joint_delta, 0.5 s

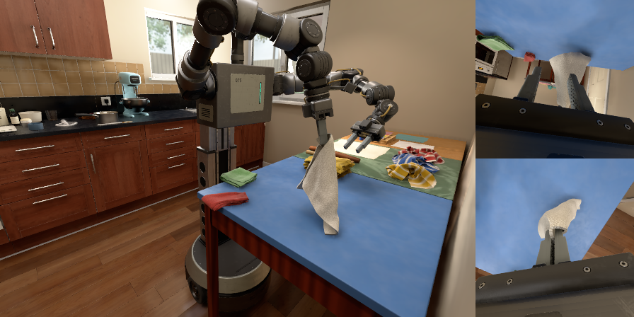R joints 124 18 -123 97 -53 20 -50, 588 -121 1107, 19 16 -97, 67 -74 1, 3. L joints 98 38 -113 84 -36 48 52, 571 158 1029, -18 -75 -63, 97 -23 0, 44. Torso joints 766. Base. Camera 905 -738 1266, -71 62 -33, 66 75 2

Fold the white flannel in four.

R563458488478474624338497 L463504532470533554498500 B500500500
